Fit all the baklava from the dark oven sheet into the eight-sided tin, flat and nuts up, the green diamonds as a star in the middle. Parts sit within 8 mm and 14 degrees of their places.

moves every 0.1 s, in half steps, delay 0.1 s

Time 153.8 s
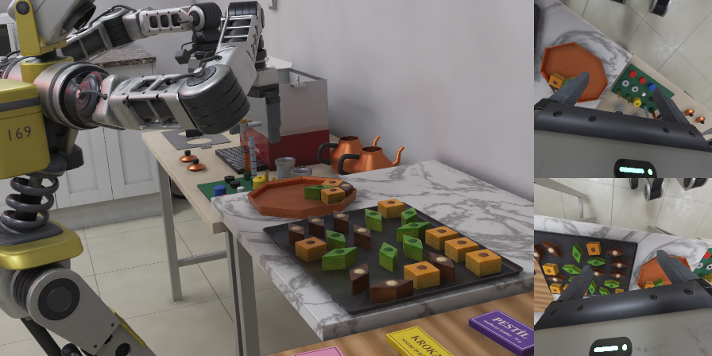C517 R491584574500600500436500577110e480553506 L466587651500600500436500577110e408537694

hold
L495500504
L489500509
L476500521500496500500
L460500534500494500500
L444500548500488500500
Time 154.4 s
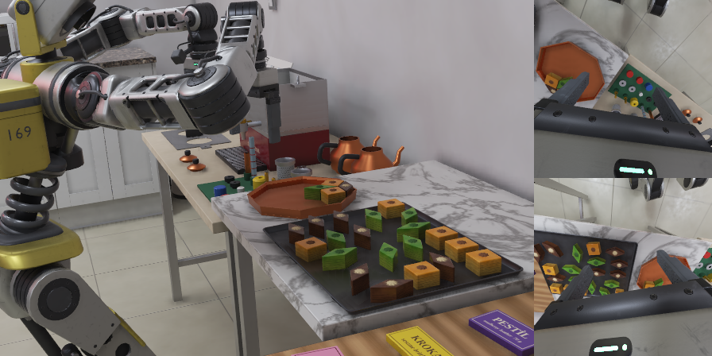C517 R491584574500600500436500577110e480553506 L461587655500600500435500576110e404537699

L432500560500482500500
L423500566500478500500
L419500567500476500500
L419498567501476502500e405502543
L419498567501478502500e402504535
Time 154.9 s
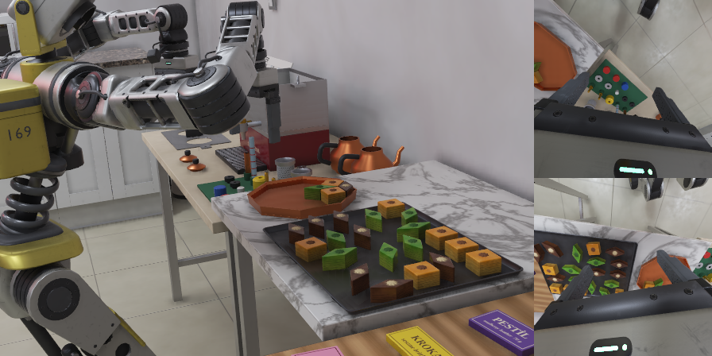C517 R491584574500600500436500577110e480553506 L443587670501600500422501563110e386539710

L419500567501478502500e400510530
L419502567500476500500e397516522
L419500567500476500500e396518514
L419500567499476503500e397522507
L421500566499476503500e400522499
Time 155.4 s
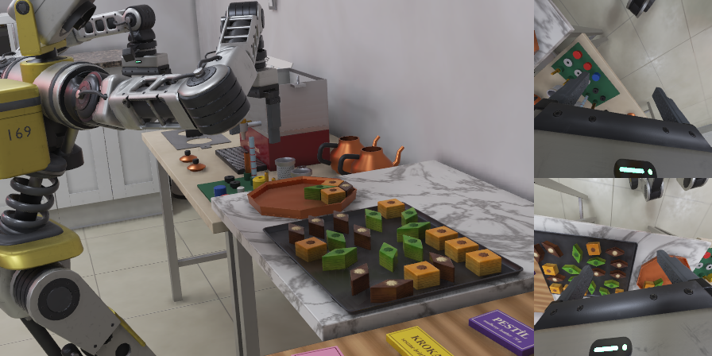C517 R491584574500600500436500577110e480553506 L422587688501600500411501545110e359542718

L424500567501478502500
L430500561500480500500
L439500551500482500500
L455500538501486502500
L473500524501492502500
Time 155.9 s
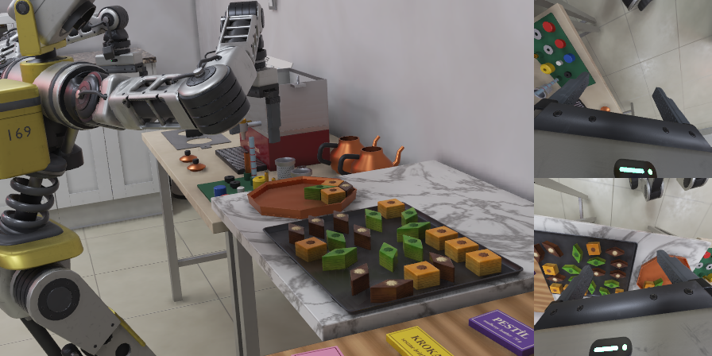C517 R491584574500600500436500577110e480553506 L403587704501600499404501528110e335549715

L486500512
hold
hold
hold
hold
hold
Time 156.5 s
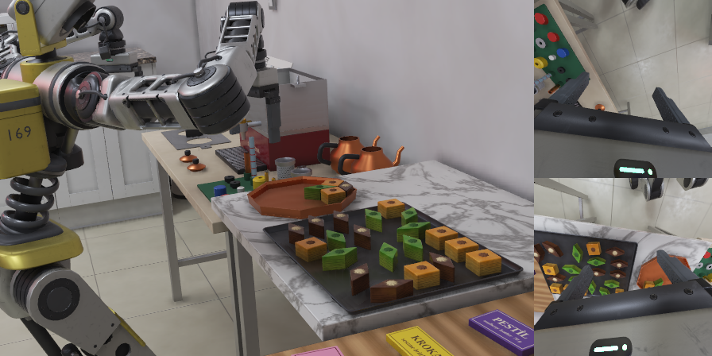C517 R491584574500600500436500577110e480553506 L400587706500600500403500525110e331550714

B500500497
B500500489
B500500479
L502500499 B500500468
R499500498 B500500457
L502500499 B500500448
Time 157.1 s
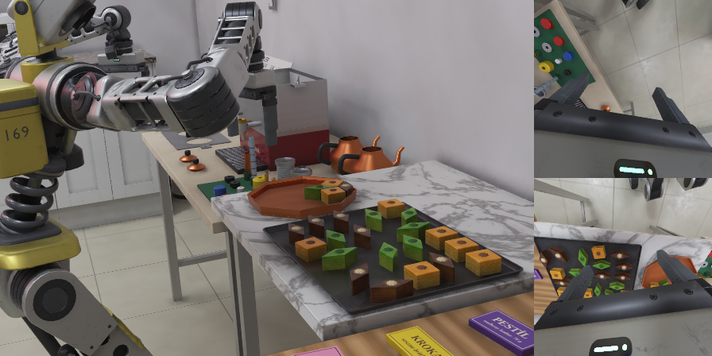C517 R489584568500600500441500581110e475553501 L407587705500600500405500531110e338550717

B500500440
B500500433
R499500498 B500500428
L502500499 B500500424
B500500420
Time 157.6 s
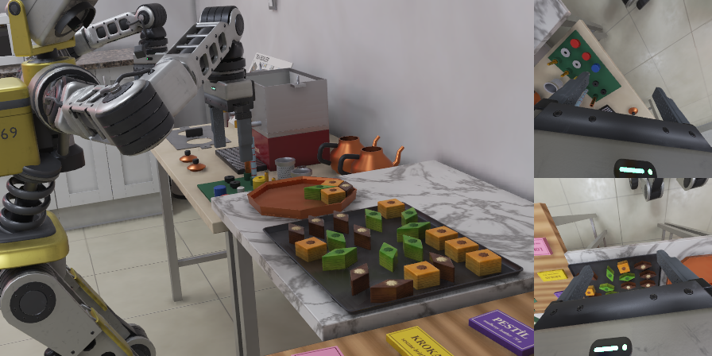C517 R479584541500600500463500593110e444553479 L434587695500600500416500554110e375550725

B500500418
B500500419
B500500421
B500500425
B500500429
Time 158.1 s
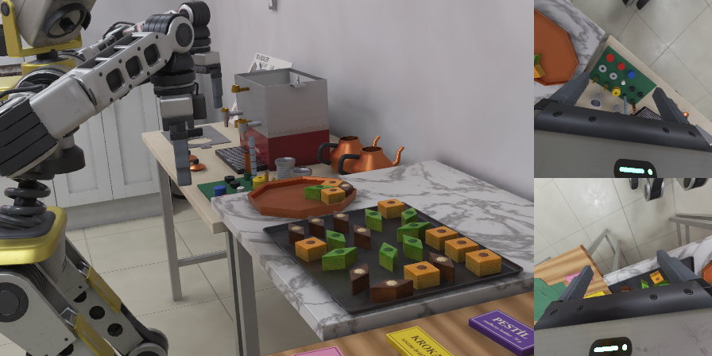C517 R461584517500600500489500599110e415553467 L460587678500600500433500574110e406550723

B500500435
B500500442
B500500451
L499500503 B500500460
R503500501 B500500470
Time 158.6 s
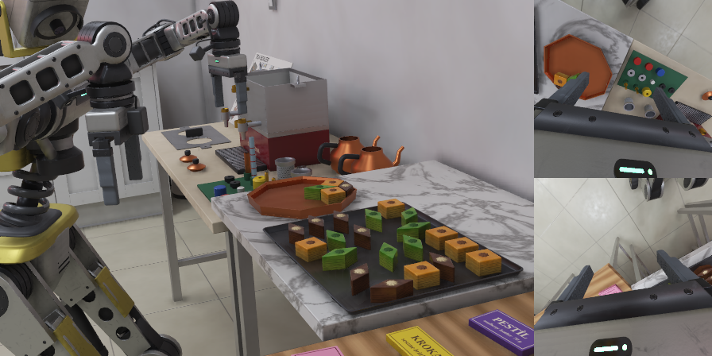C517 R441584501500600500512500599110e385553463 L477587658500600500452500588110e435550714

B500500481
B501500492
L499500503 B508500498
B522500500
B538500500
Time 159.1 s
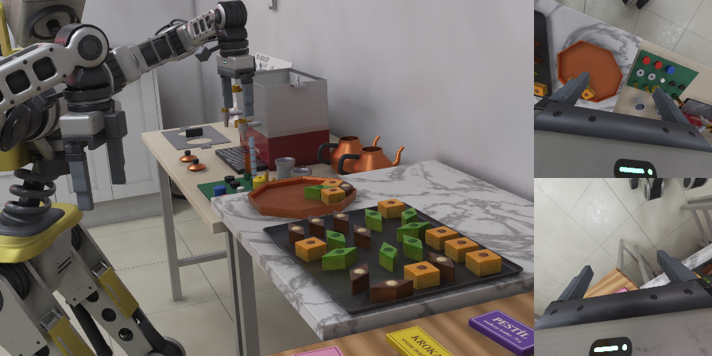C517 R436584498500600500519500598110e378553463 L481587652500600500458500591110e443550711

R506502500 B549500500
L504502499500498500500 B553500500
B549500500
B537500500
B521500500
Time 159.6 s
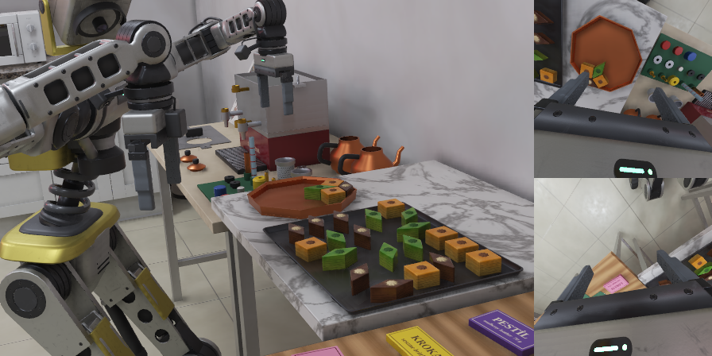C517 R463584493500600500519500598110e405553458 L507587647500600500457500590110e470550706

B506500502
B498500511
B497500523
B499500536
R503500501 L501500502 B501500548
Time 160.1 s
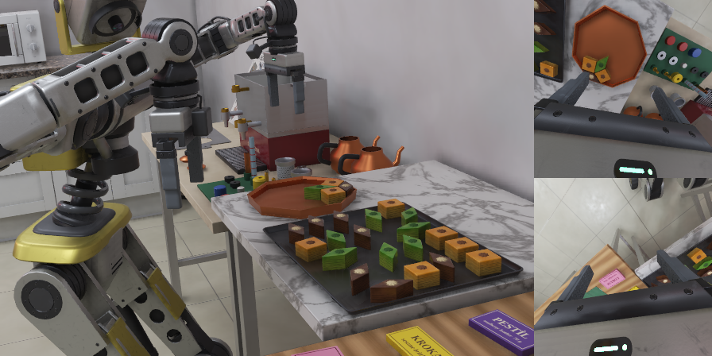C517 R468584494500600500515500599110e411553458 L507587650500600500454500589110e468550707

B501500558
B501500565
R501500502 B500500571
B500500576
L498500501 B500500579
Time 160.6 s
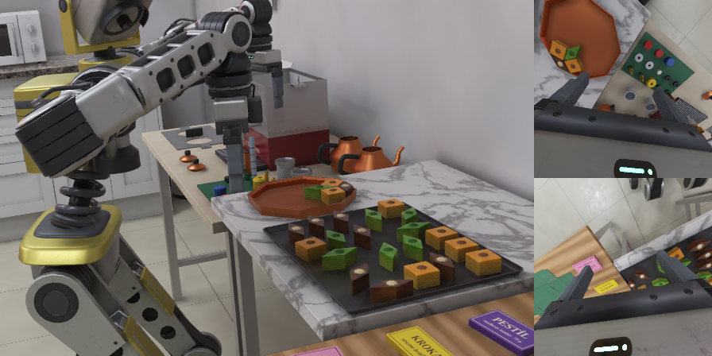C517 R490584511500600500491500600110e447552463 L490587671500600500434500575110e433550718

B500500579
B500500576
L500500500 B500500572
B500500566
B500500559
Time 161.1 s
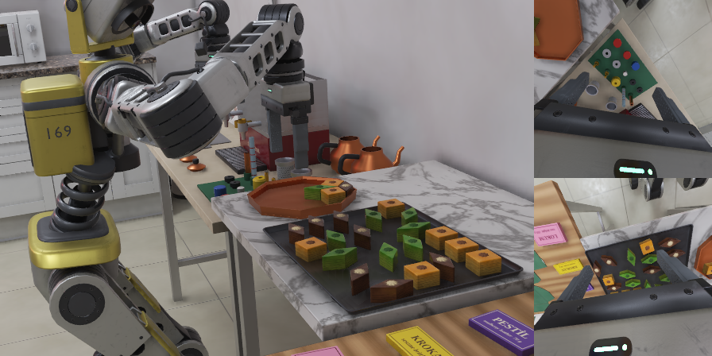C517 R507584533500600500466500594110e474552474 L466587688500600500417500556110e403550719

B500500549
R501500497 L502500499 B500500538
B500500526
L502500499 B500500513
R499500498 L502500499
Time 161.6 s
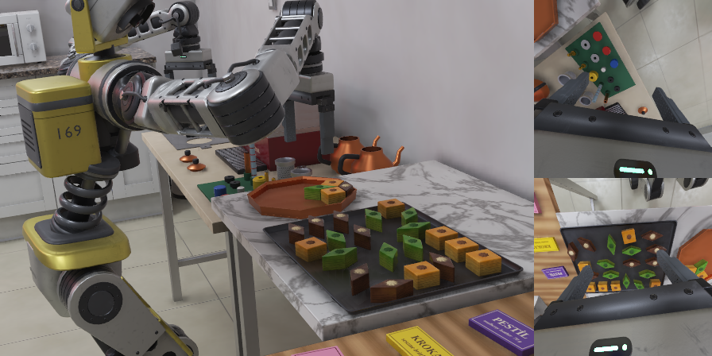C517 R515584550500600500451500587110e493552485 L449587696500600500409500541110e382550716

hold
hold
hold
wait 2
R503502501500506500500
R507502501500514500500
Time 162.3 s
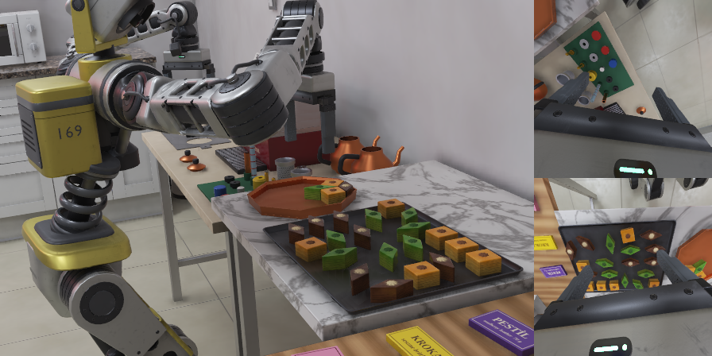C517 R515584550500600500450500587110e493553486 L449587696500600500409500541110e381550716

R512504502499524498500
R515506505497532499500
R519508505497540499500
R522510506499548498500e513500510
R525514509499554496500
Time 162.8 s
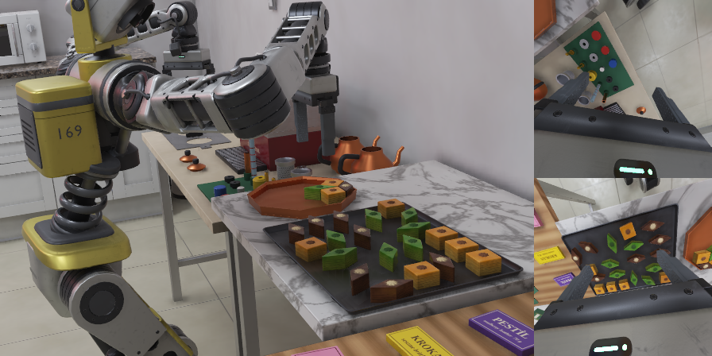C517 R519586551501600498472502596110e494551487 L448587696500600500409500541110e381550716

R528518510499560496500
R531518513500564496500e516498513
R532522515500568496500e519502514
R531526518501570497500e523504521
R532528521501572497500e523504519
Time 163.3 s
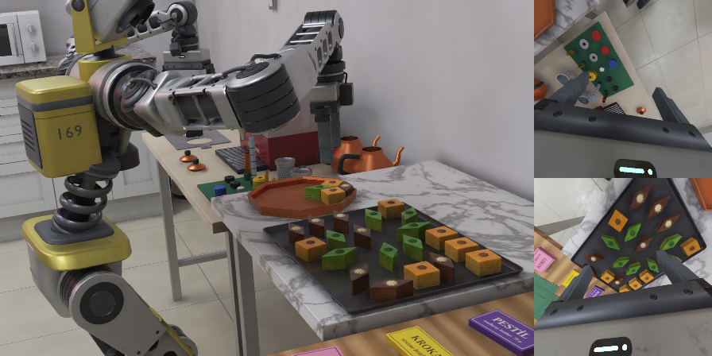C517 R526590554502600497528503596110e499550490 L448587696500600500409500541110e381550716

R531532522503572497500e523510521
R529534523503572497500e520510518
R524538523503570497500e520514518
R522538523504568499500e521522520
R520538522504564499500e517520515
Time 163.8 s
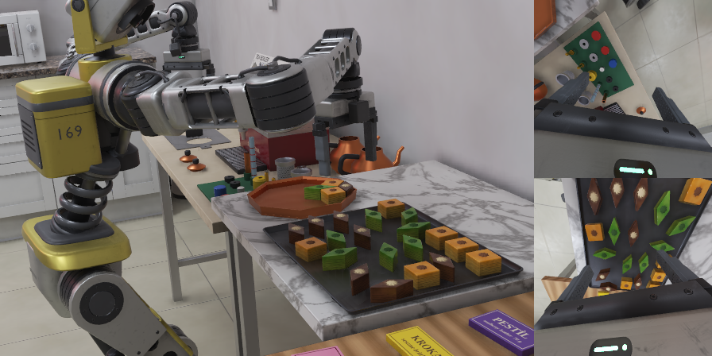C517 R534599560503600497581500559110e505553496 L448587696500600500409500541110e381550716

R516538519503560501500e517522515
R514536518504554500500e512518514
R510534515503548501500e510520509
R508528514503540501500e508520510 Le498504501
R504522511503532501500e507514506
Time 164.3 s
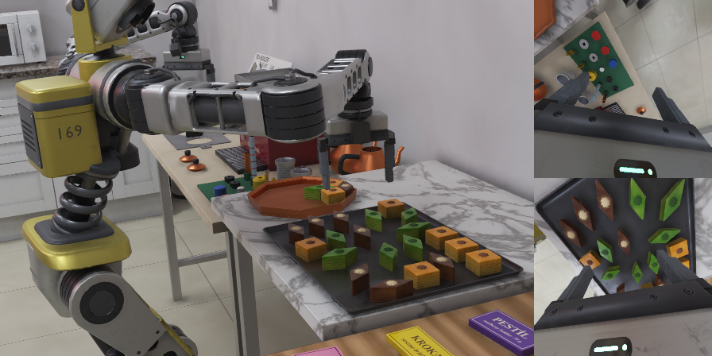C517 R538609565501600499599499510110e509558500 L448587696500600500409500541110e381550716

R503518507502524499500e504510505
R501512504500514500500e501510504 Le503504501
R501506502500506500500
hold
hold
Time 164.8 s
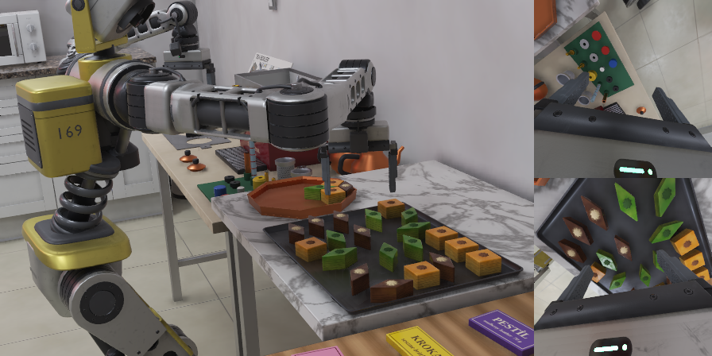C517 R539613567500600500600500491110e510561501 L449587696500600500409500541110e382551716

hold
R502508499501500502460
R500522500503500501460
R500540500500498500460
R500550500500498500464
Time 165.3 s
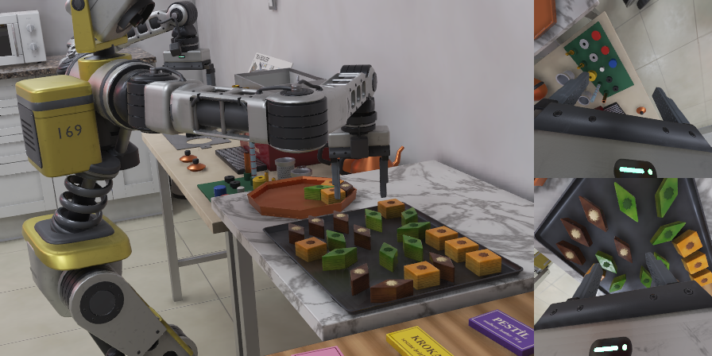C517 R539616567500600501600500491066e510562501 L448587696500600500409500541110e381551716

R500544500
R499530498
R500514500
hold
hold
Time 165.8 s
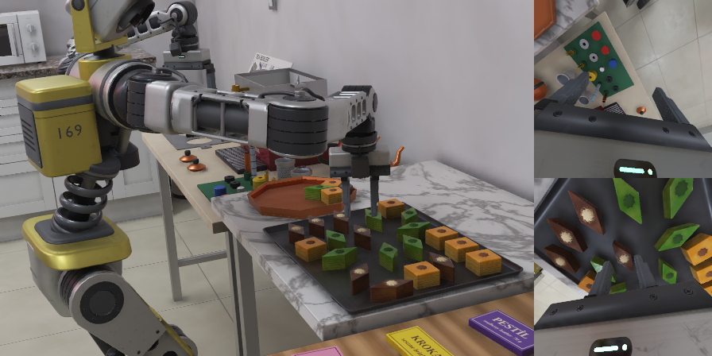C517 R539624567500600501600500492039e509564501 L448587696500600500409500541110e381551716

hold
R500512500
R500524500
R500534500
R498536501
R498528501
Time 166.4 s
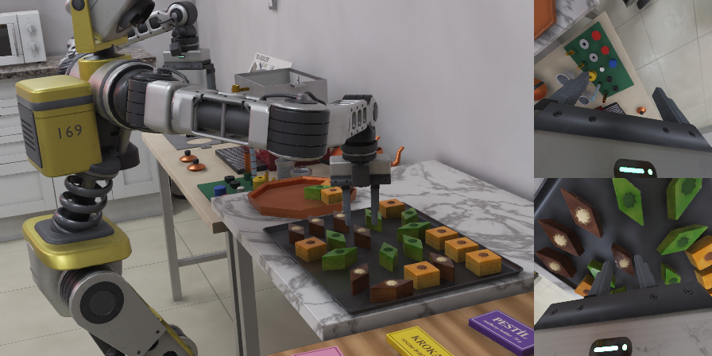C517 R539631567500600500600500492039e510566502 L448587696500600500409500541110e382551716

R500520500
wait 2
R500500500
hold
R500500500499500498485
hold
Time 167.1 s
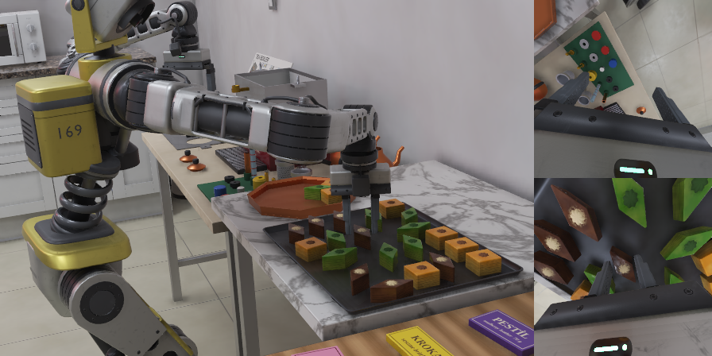C517 R539633567500600501600500492039e510566502 L448587696500600500409500541110e382551716

hold
hold
hold
hold
hold
R500490500
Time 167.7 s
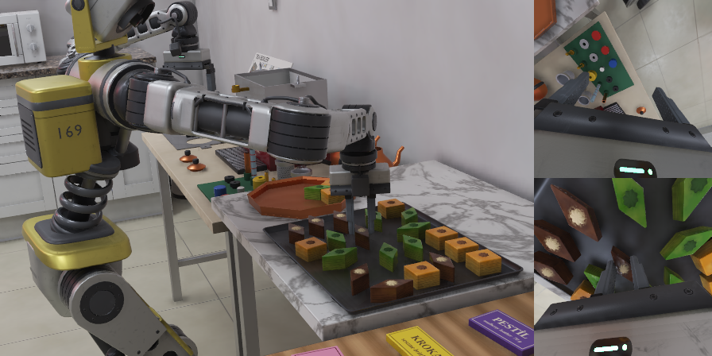C517 R539633567500600500600500492026e510566502 L448587696500600500409500541110e382551716

R500478500
R499460503
R499448509
R498450533501498502500
R496460560501494502500
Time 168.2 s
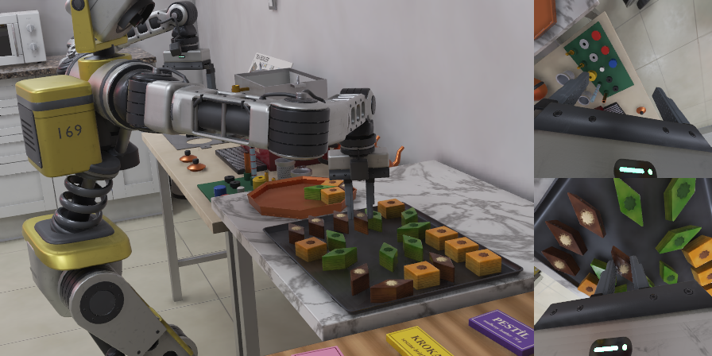C517 R539624569501600500600499492025e510565502 L448587696500600500409500541110e382551716

R492474587498490501500e543496569
R492484603499486498500e547492585
R490494610500482500500e545498594 Le497496499
R490498610500482500500
R491498611500482500500
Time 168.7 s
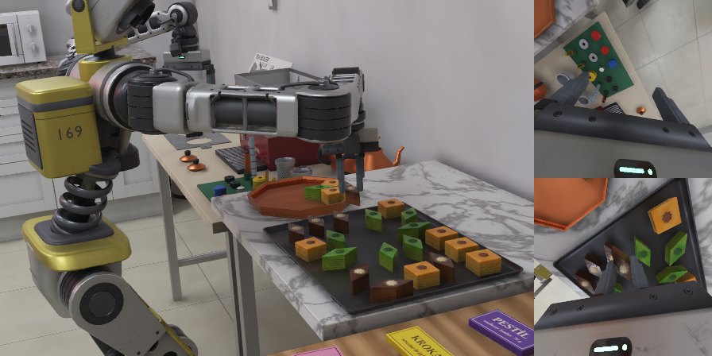C517 R537619593500600500600500504025e520564520 L448587696500600500409500541110e381551716

R491500611500482500500
R491500611502482499500
R490500610502482499500
R490500610502480499500
R491500611500480500500
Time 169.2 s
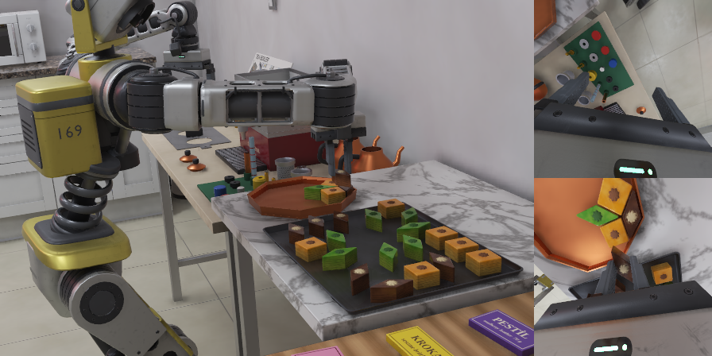C517 R534619623500600500598500520025e525565548 L448587696500600500409500541110e381550716

R491502611500482500500
R491506607502484499500
R493512594501484497500
R495514578501486497500
R498512553502490499500
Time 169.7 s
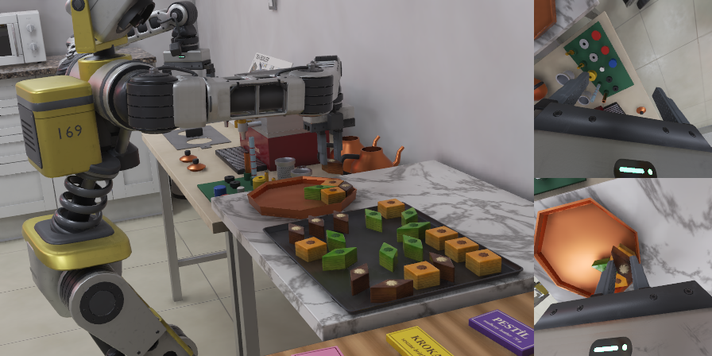C517 R532621652500600500593500537025e516565582 L448587696500600500409500541110e381550716

R499510530
R499506513
R500502504
hold
hold
R503510501
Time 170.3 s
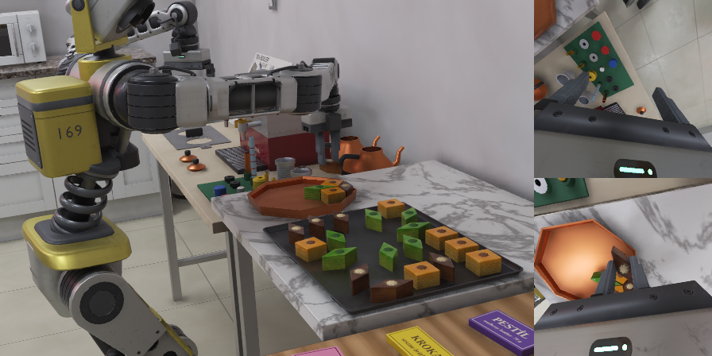C517 R531623656500600500592500539025e514566586 L448587696500600500409500541110e381550716

R503522501
R500532500
R500532500
R502530499499506498500
R504526499499510498500
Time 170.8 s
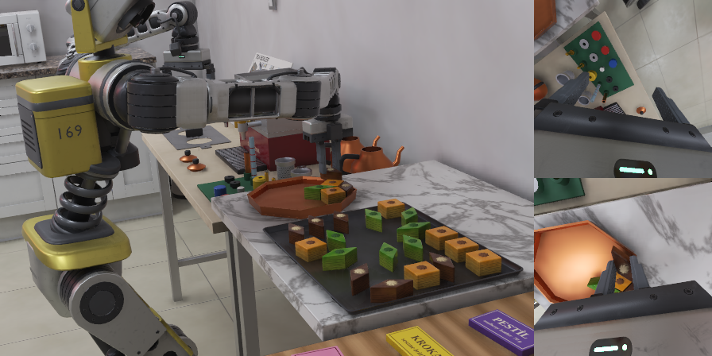C517 R532629656500600500592500538025e513569587 L448587696500600500409500541110e381550716

R504520499500510500500
R502512499
R500506500500502500500
hold
hold
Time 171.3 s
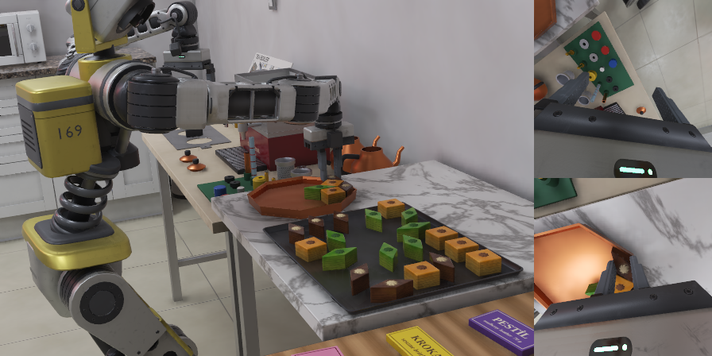C517 R532633656500600500595500533025e512571587 L448587696500600500409500541110e381550716

R500500500500500500527
hold
hold
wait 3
R500490500
R501478497
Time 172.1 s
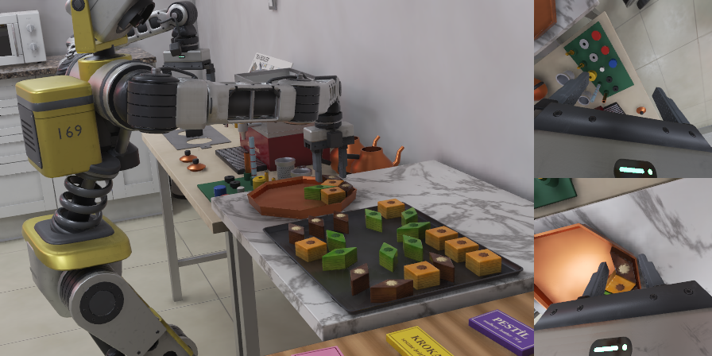C517 R532633656500600500595500533052e512571587 L448587696500600500409500541110e381550716

R504460488500502500500
R505450474500504500500
R511454446500510500500
R515464419500518500500
R518478400501528502500
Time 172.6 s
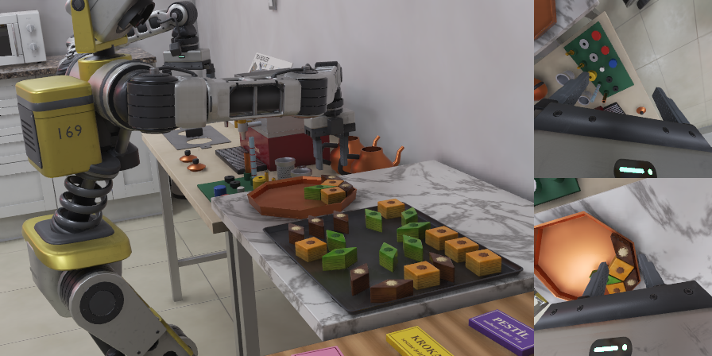C517 R533623650501600500596499529052e517566580 L448587696500600500409500541110e381550716

R517488394501534502500
R519496391498538501500
R519500391498538501500
R519502391499536503500
R519502391499536503500
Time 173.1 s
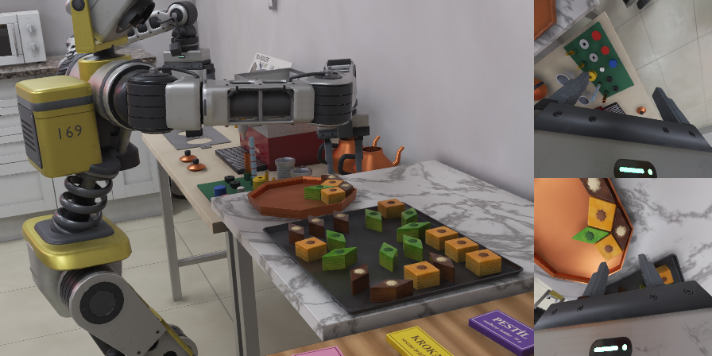C517 R539620620501600500600499496052e525565546 L448587696500600500409500541110e381550716

R519500393500536500500
R519500393500536500500
R519500393498536501500
R519500393498538501500
R519500393500538500500
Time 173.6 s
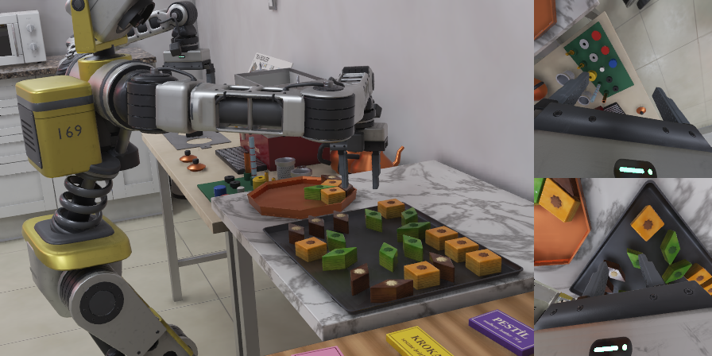C517 R543620594500600500594500466052e522565525 L448587696500600500409500541110e381550716

R519500391500536500500
R519500391498536501500
R519500393498536501500
R519502393500536500500
R519502391500536500500
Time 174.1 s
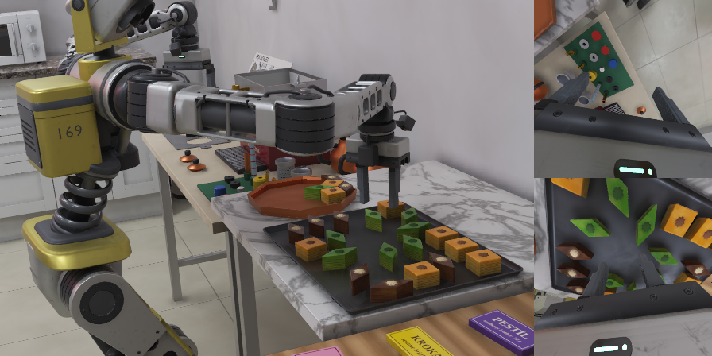C517 R548620565500600500577500436052e511564503 L448587696500600500409500541110e381550716

R520500390500536500500
R521500392500536500500
R519504393498536501500
R519510397498536501500
R515516410500532500500
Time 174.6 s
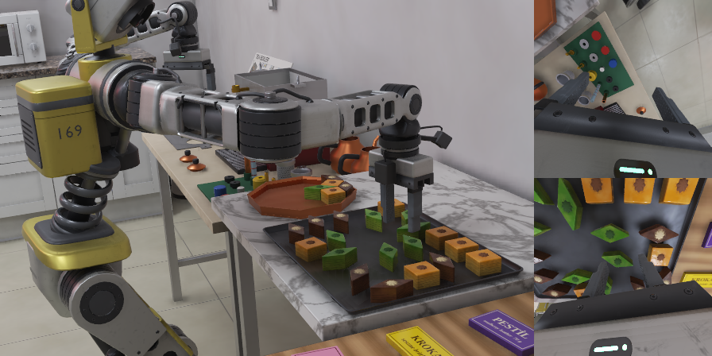C517 R554621533500600500549500413052e497561488 L448587696500600500409500541110e381550716

R511518426500526500500
R508516449500518500500
R505512470500510500500
R504506488499504498500
hold
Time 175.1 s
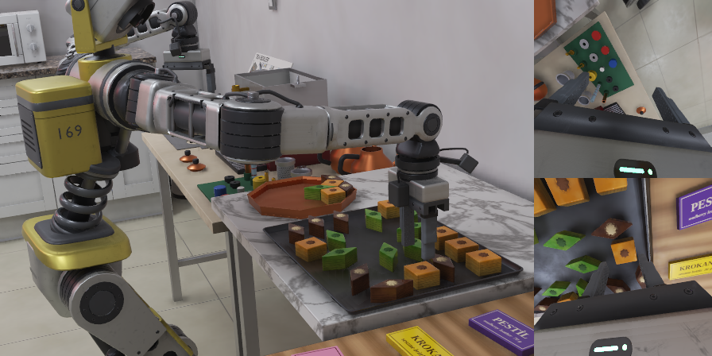C517 R556624519500600501533501406052e493561485 L448587696500600500409500541110e381550716

hold
hold
R500514500
R498528501
R498538501
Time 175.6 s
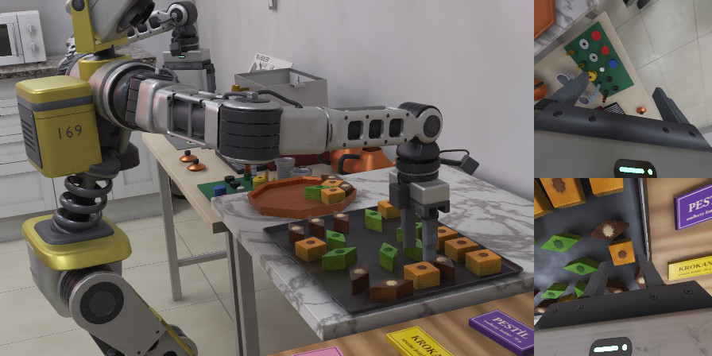C517 R557626519501600500532500405052e493561485 L448587696500600500409500541110e381550716

R500538500
R500532500
R501522502
R501510502
R500504500
